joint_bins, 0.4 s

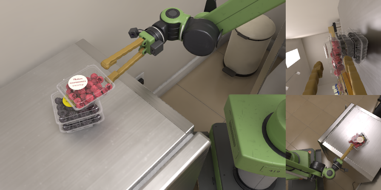R joints 116 9 141 86 71 1, -11 -608 113, 70 -71 -5, -3 4 -100, 50. Torso joints 14. Camera 517 -509 715, -60 -1 -80, 0 100 -1

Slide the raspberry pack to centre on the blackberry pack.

119 117 120 127 102 130 133 128
